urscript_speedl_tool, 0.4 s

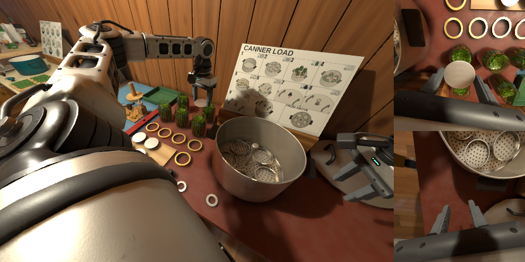R 364 323 131, 0 100 0, 20 0 98, 40. L 22 322 521, 0 100 0, -75 0 66, 66. Base. Head 49 45. Camera 520, 0 70 71, 100 0 0

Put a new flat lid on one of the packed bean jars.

speedl(in_tool([0.000, 0.000, 0.000, 0.00, 0.00, 0.00]), a=5) # right
rq_move(162) # right
speedl(in_tool([0.020, 0.000, 0.045, 0.00, 0.00, 0.00]), a=5) # left
rq_move(114) # left
set_base([0.000, 0.000, 0.000])
set_head([0.00, 0.00])
